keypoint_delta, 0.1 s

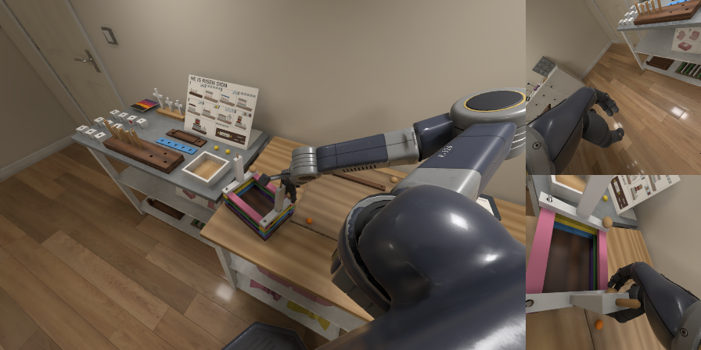R 96 532 415, 16 98 -12, -21 15 97, 30, tips 15 24 124, 24 69 125, 6 69 125, -10 41 65, -21 39 58. L -538 400 -20, 0 100 0, 70 0 -72, 32, tips 15 -23 124, 23 -70 125, 7 -70 125, -10 -40 66, -22 -39 59. Base. Head -34 46. Camera 651, 0 72 69, 100 0 0

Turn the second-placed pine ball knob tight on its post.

R498499492520502526492500505t500500500i500500500m500500500r500500500l500500501 L500500500503500497497500503t500500500i500500500m500500500r500500500l501500499 B500500500
